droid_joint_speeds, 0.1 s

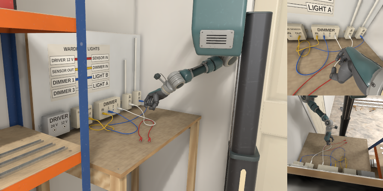R joints -32 58 -17 124 -11 -50 117, 357 -271 95, 31 34 -89, 72 -69 -2, 13, tips 17 28 106, 17 67 108, 6 44 74, -10 41 66, -22 39 60. Torso joints 915. Base. Camera 19 924 442, 28 -94 -21, -96 -29 2

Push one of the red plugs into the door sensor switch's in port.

[-0.31, 0.18, 0.18, 0.01, -0.09, 0.34, 0.09, 0.87, 0.000, 0.000, 0.000, 0.000, 0.000, 0.000, 0.000, 0.000, 0.000, 0.000, 0.000, 0.000, 0.000, 0.000, 0.000, -0.001, 0.000, 0.000, 0.00]
